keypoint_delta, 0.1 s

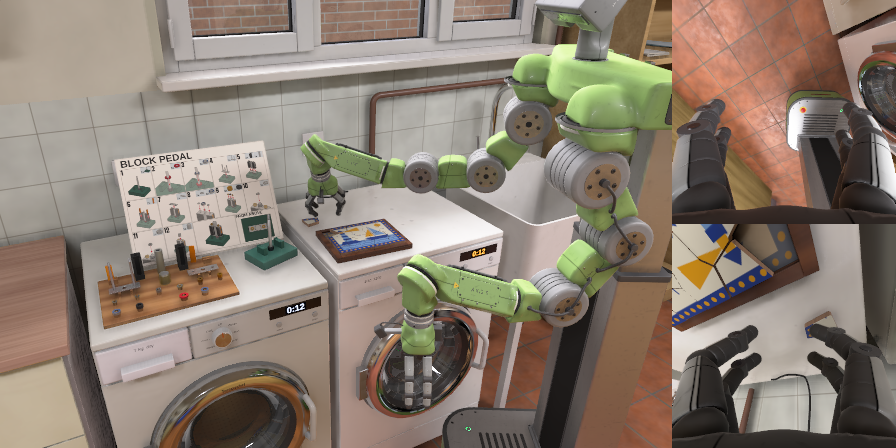R -37 685 1545, 9 91 41, -100 8 6, 57, tips 18 -36 147, 18 37 147, -18 37 146, -18 -37 146. L 163 792 876, 0 100 0, 5 0 100, 126, tips 18 74 147, 18 -74 147, -18 -74 147, -18 74 147. Base. Camera 1603, 0 43 90, 100 1 0

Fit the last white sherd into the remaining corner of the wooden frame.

R479510535459505521456497469t500500500i500500500m500500500r500500500 L500500500501500500501500500 B500500500
